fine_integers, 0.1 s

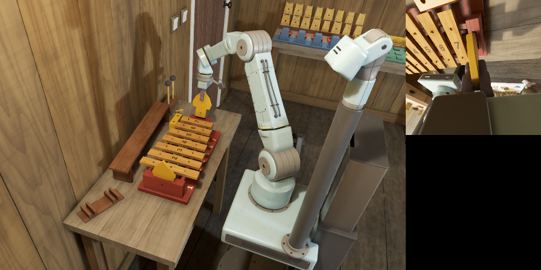R 465 -325 198, -1 16 -99, 3 -99 -16, 9. Base. Camera 59 870 979, 24 -75 -62, -94 -35 5
46462,-32496,19756,-29808,-481,43,872,0,0,0

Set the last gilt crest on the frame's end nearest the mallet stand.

46545,-32422,19158,-29864,-478,145,0,2,-11,0
